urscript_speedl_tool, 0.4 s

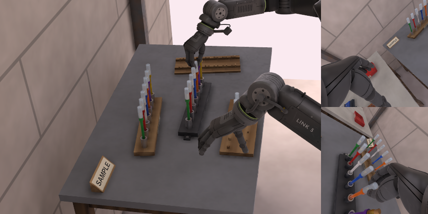R 40 963 1681, -6 100 1, -81 -5 -59, 6, tips 13 30 104, 21 50 105, 6 47 106, -8 36 47, -18 35 43. L 81 812 1006, 0 100 0, 97 0 -22, 81, tips 13 10 103, 18 -89 104, 3 -90 105, -11 -90 102, -24 -88 86. Base. Camera 1929, -5 56 83, 100 9 0

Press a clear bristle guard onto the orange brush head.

speedl(in_tool([-0.001, 0.000, -0.005, 0.00, 0.00, 0.00]), a=5) # right
rq_move(255) # right
set_thumb([0.001, 0.002, -0.001]) # right
set_index([0.000, -0.003, -0.002]) # right
set_middle([0.000, 0.000, 0.000]) # right
set_ring([0.000, 0.000, 0.000]) # right
set_little([0.000, 0.000, 0.000]) # right
speedl(in_tool([0.000, 0.001, 0.000, 0.00, 0.00, 0.00]), a=5) # left
rq_move(0) # left
set_thumb([0.000, 0.000, 0.000]) # left
set_index([0.000, 0.000, 0.000]) # left
set_middle([0.000, 0.000, 0.000]) # left
set_ring([0.000, 0.000, 0.000]) # left
set_little([0.000, 0.000, 0.000]) # left
set_base([0.000, 0.000, 0.000])
